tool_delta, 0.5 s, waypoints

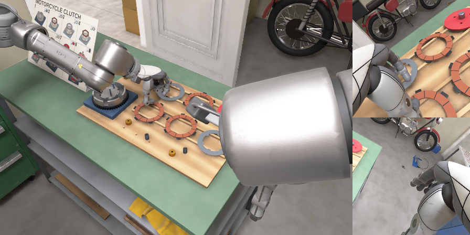R 144 355 219, 0 100 0, 76 0 65, 104, tips 9 -10 133, 25 112 135, 7 113 135, -11 113 131. L -70 609 698, 11 99 -7, -72 3 -70, 21, tips 15 -25 122, 17 -77 123, 6 -47 80, -11 -43 72. Camera 659, -1 71 71, 100 2 0

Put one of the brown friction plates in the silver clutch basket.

R500500500 L496503528500501502499t500500500i500500500m500500500r500500500
